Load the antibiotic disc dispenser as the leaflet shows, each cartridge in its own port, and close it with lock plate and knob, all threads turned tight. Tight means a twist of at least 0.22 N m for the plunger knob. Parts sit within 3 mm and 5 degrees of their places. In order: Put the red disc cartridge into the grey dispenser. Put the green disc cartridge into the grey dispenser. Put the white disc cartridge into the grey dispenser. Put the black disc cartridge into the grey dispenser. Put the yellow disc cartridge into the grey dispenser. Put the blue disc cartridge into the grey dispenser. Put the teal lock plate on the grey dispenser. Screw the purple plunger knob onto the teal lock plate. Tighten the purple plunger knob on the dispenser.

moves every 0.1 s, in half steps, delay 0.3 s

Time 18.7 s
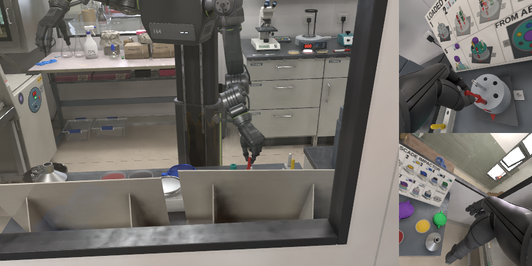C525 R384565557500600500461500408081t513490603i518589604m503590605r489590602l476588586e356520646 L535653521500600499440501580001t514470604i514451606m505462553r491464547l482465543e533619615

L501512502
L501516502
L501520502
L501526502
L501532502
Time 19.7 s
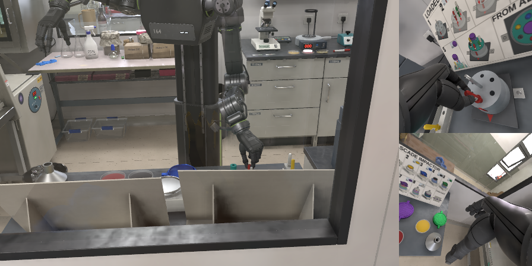C525 R384565558500600500461500408081t513490603i518589604m503590605r489590602l476588586e356520646 L534660521504600497440505580001t514470604i514451606m505462553r491464547l482465543e532620617

hold
L501500502
hold
Lt501491497i501510496
Lt500497499i500503499
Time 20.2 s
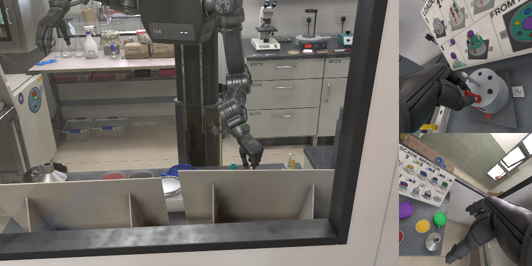C525 R384565558500600500461500408081t513490603i518589604m503590605r489590602l476588586e356520646 L535662521504600496440505580001t514470604i514451606m505462553r491464547l482465543e534619616

L501498502t500501500i500499500
Lt500501500i500499500
L501496502t500502500i500498500
L501484502t500502500i500498500
L504470502500502500500t500505500i500495500m500500501r500501501l500500501
L521462509500514500500m500499503r500501504l500501503
L542462518501526502500i499498500m500501506r500501503
L565472518503540501500t499501500m500500505r500501505l501501504
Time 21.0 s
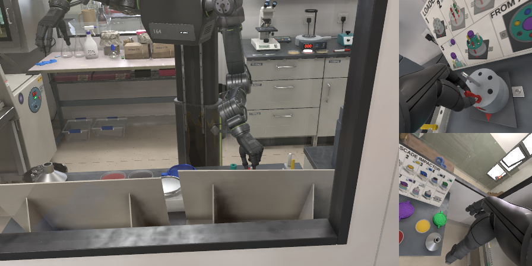C525 R384565557500600500461500408081t513490603i518589604m503590605r489590602l476588586e356520646 L535662521504600497440505580005t513473605i514448606m505462553r491464547l482465543e534619617

L582482511503548501500r500501504l501501503
L591492499503552501500m500500502r500501504l501501503
L593498486501552502500m500500502r500500502
L592502476501552502500l500500501
L591502469501552502500r500500501l500500501
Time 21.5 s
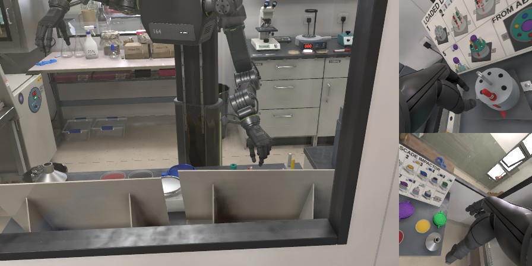C525 R384565558500600500461500408081t513490603i518589604m503590605r489590602l476588586e356520646 L543656524503600497455504589011t513477605i513444606m505462559r492466553l482467548e546617620

L588504461503552501500m500500501
L587504455503552501500
L582506446501552502500
L577508440501552502500m500501501
L568510434501550502500
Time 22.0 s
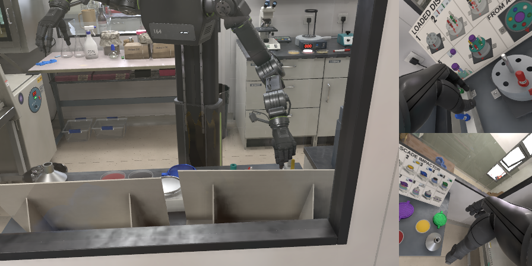C525 R384565557500600500461500408081t513490603i518589604m503590605r489590602l476588586e356520646 L560656519502600498490502599011t512477605i513444606m505462561r492466555l482467550e567607617

L560512432501546502500
L542520440500540500500
L523528452500534500500
L508536473
L499538487497514499500
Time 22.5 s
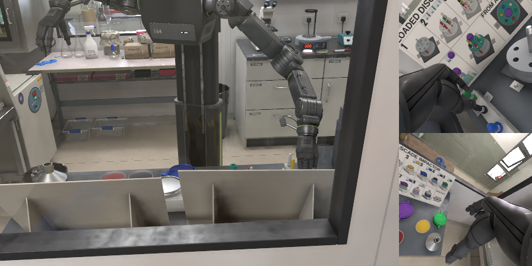C525 R384565557500600500461500408081t513490603i518589604m503590605r489590602l476588586e356520646 L574659507500600500525500597010t512477605i513445606m505463562r492466556l482467550e577594600

L498528497
L497516502499502498500
hold
L499500503
L499498503500500500500
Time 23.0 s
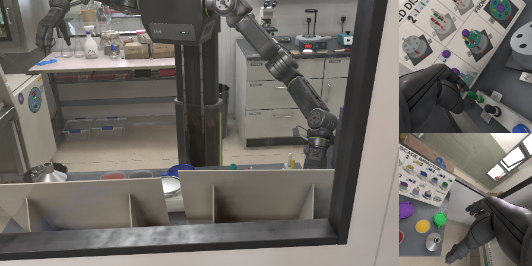C525 R384565557500600500461500408081t513490603i518589604m503590605r489590602l476588586e356520646 L577666501500600500539500592010t512477605i513445606m505463562r492466556l482467550e569594587

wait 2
L501498502t500497500i500504500
L501500502t500494500i500506500
Li501507500
Lt500495500i501507500
Li501506500
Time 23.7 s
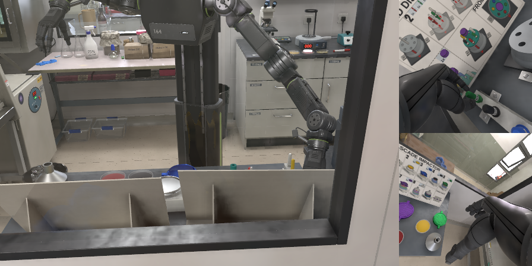C525 R384565557500600500461500408081t513490603i518589604m503590605r489590602l476588586e356520646 L577667501500600500540500592009t512476605i513445606m505463562r492466556l482467550e569594586

L499498503t501495498i501506498r500500499
L499488503t501490497i502510496m500500498r500500498l500500498
L499476503t501488496i502511495m500500497r500500497l501500498
L499460503t501487496i502512496l501500498
L496448505t501487496m500500497r500500498l501499498
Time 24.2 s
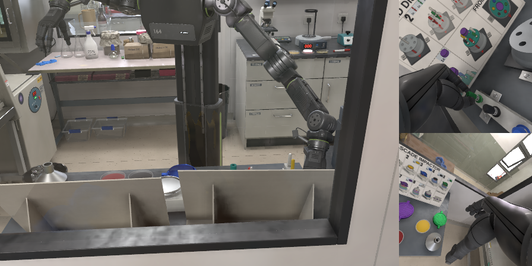C525 R384565557500600500461500408081t513490603i518589604m503590605r489590602l476588586e356520646 L577667501500600500540500592002t513472605i513452607m505463562r492466555l482467550e568594586

L478440510i502512496r500500498l501500498
L457434517t502487496i502514495m500500497r500500498l500500498
L428428527r500500498l500500498
L404422534i501514494m500500497r500500498l500500498
L387418541t503487496r500500498
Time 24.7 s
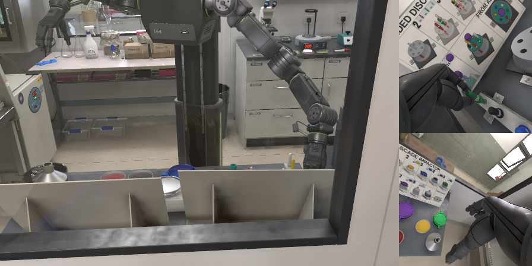C525 R384565557500600500461500408081t513490603i518589604m503590605r489590602l476588586e356520646 L576660501500600500539500592000t512471604i514452606m505463558r492466552l483467547e573592590

L380418543
L378420544i501513495m500499498r500499498l500499499
L378426544
L381436542
L389452540
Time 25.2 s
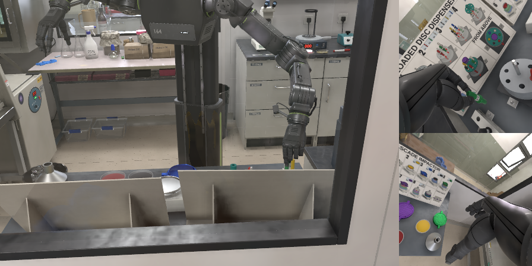C525 R384565557500600500461500408081t513490603i518589604m503590605r489590602l476588586e356520646 L559645507501600500539500592000t512471605i515452606m506463554r492467549l482467544e581589600

L402476535
L418502530
L439532523
L459554516
L476574511
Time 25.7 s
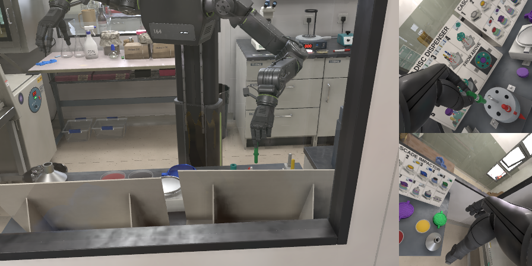C525 R384565557500600500461500408081t513490603i518589604m503590605r489590602l476588586e356520646 L537634514501600500539500592001t513471605i514452606m506462553r492466548l482466544e581590602

L486582508
L493574504
L498558504
L499534503
hold
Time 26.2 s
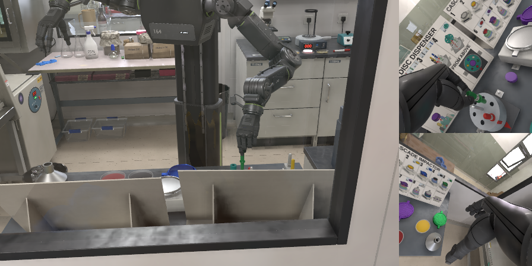C525 R384565557500600500461500408081t513490603i518589604m503590605r489590602l476588586e356520646 L528644517500600500539500592001t513471605i514452606m506462553r492466548l482466544e575597603

hold
hold
hold
L503504498501500502500
L505508497
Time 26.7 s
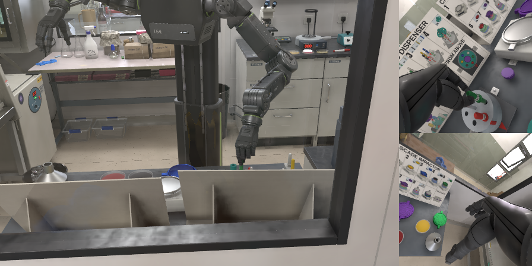C525 R384565557500600500461500408081t513490603i518589604m503590605r489590602l476588586e356520646 L528652517500600500539500592001t513471605i514452606m506462553r492466548l482466544e573599604

L505512497t504487495r500499499l500499499
L503514498
L503516501
L501520502
L501526502t500487496r499499500
L499532503
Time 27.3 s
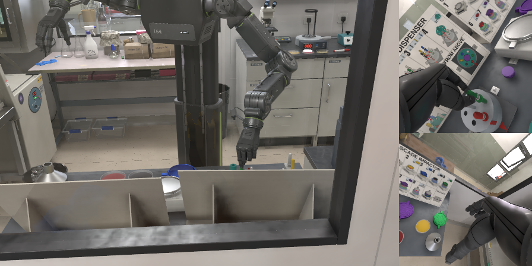C525 R384565557500600500461500408081t513490603i518589604m503590605r489590602l476588586e356520646 L528654516499600501539500592001t515471604i514452606m506462553r492465547l482465543e573599603

L499532503
L499528503
L501518502
hold
hold
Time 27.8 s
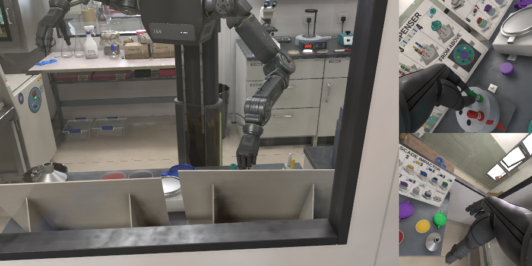C525 R384565557500600500461500408081t513490603i518589604m503590605r489590602l476588586e356520646 L528660516499600500539500592001t515471605i514452606m506462553r491464547l482465543e571601603

hold
Lt499490497i501510496
L499498503t500497499i501503499
Lt500501500i500499500
L501494502i500499500
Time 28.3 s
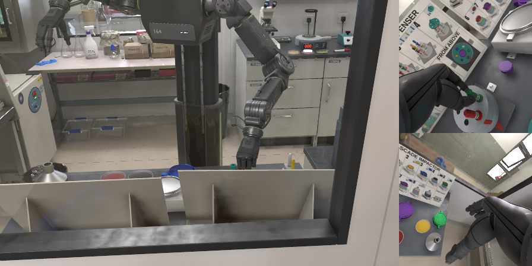C525 R384565557500600500461500408081t513490603i518589604m503590605r489590602l476588586e356520646 L529661516499600500540500592001t515471605i514452606m506462553r491464547l482465543e570601603

L501482502t501502500i500499500
L502466508t501502500i500498500
L507454537t500506500i500494500m500500501r500501501l500500501
L519452570t498505500m500500502r500502503l501502502
L543464600t498502500m500501506r500501505l500501503e558466587
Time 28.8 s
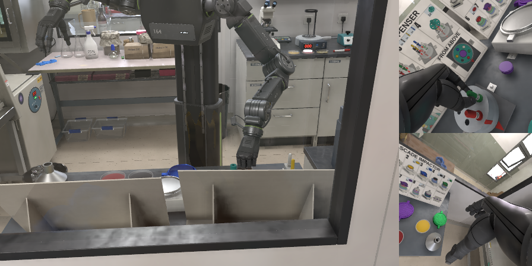C525 R384565557500600500461500408081t513490603i518589604m503590605r489590602l476588586e356520646 L529660516499600500539500592004t515473605i513450606m506462553r491464547l482465543e570601603

L566482617m500501503r500501504l501502503
L590498619m500501505l500501505
L605508613i499500499m500500505r500500502
L615514602
L624518593r500500502
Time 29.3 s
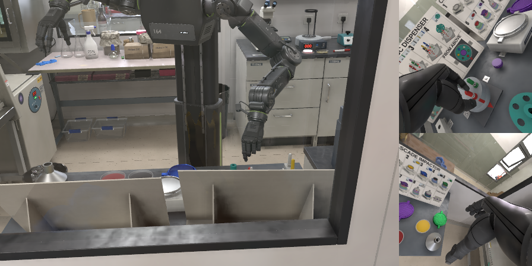C525 R384565558500600500461500408081t513490603i518589604m503590605r489590602l476588586e356520646 L535654531499600500539500592011t513477605i513444606m506463557r491466552l482467546e579596615

L633522581
L636528565r500500502e540418530
L625536542499500498500e523452512
L606544520e502494503
L570548506e488526502
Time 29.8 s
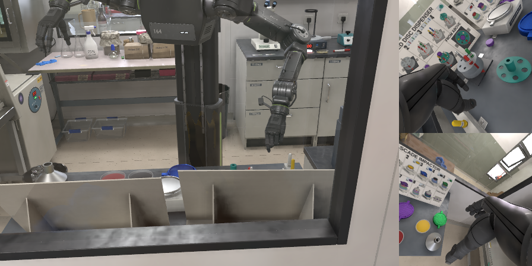C525 R384565557500600500461500408081t513490603i518589604m503590605r489590602l476588586e356520646 L558657550499600500540500592011t513477605i513444605m506463562r491466554l482468550e591580632

L538546502e481538499
L514534501
hold
hold
hold
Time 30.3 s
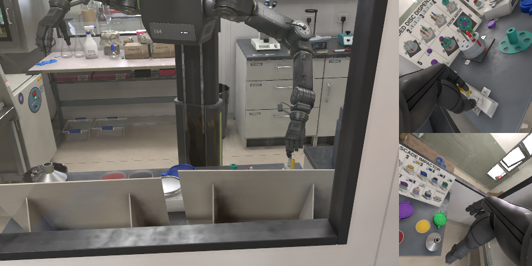C525 R384565557500600500461500408081t513490603i518589604m503590605r489590602l476588586e356520646 L575666553499600500540500592011t513477605i513444605m506463562r491466555l482468550e592577633

hold
L501500502t499496500i500502500
L501502502t499494500i500504500
hold
Lt500494500i500504500
Lt500495500i500504500
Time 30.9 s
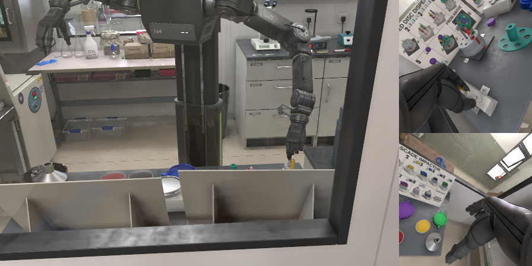C525 R384565557500600500461500408081t513490603i518589604m503590605r489590602l476588586e356520646 L575667553499600500540500592008t513475605i513445605m506463562r491466555l482468550e591580633

L501496502t500494500i500505500
L499488503t501496499i501504499
L499476503t501492497i501508497m500500498r500500498l501499499
L499462503t501488494i502512495m500500497l501500498e503490517
L495452503t501488495r500500497l501500498e496496530
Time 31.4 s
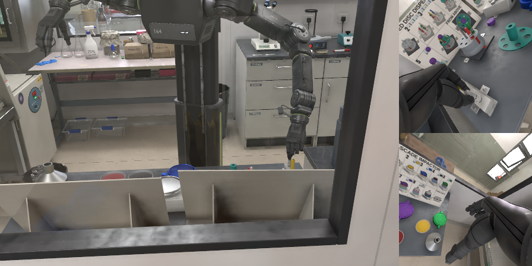C525 R384565557500600500461500408081t513490603i518589604m503590605r489590602l476588586e356520646 L575667553499600500540500592001t512470606i513448606m506463562r491466555l482468550e591580633

L473448501t501487495i502512496m500500497l501500498e481518540
L446446498r500500498l501500498e475530537
L417444483m500500497r500500498l500500498e472540520
L397442464
L388440444t502487496m500500497r500500498l500500498
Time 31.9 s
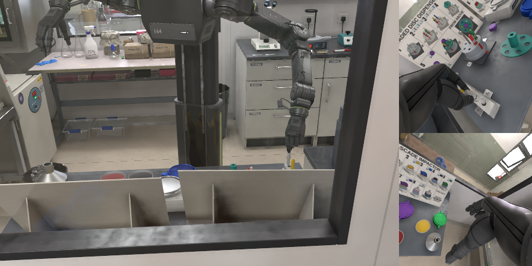C525 R384565557500600500461500408081t513490603i518589604m503590605r489590602l476588586e356520646 L573660553499600500540500592000t512469604i513450605m506463558r491466552l483467547e591579637

L387438431
L390438420m500500498r500499498l500499498
L395440412
L400444405m500499498r500499498
L406448399
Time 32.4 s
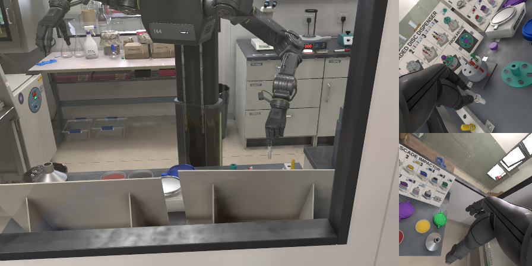C525 R384565557500600500461500408081t513490603i518589604m503590605r489590602l476588586e356520646 L553649544500600500540500592000t512469604i513450605m506463555r492466550l482467544e586587636

L414458393
L425472388
L444502396499500498500
L462530409
L480556436
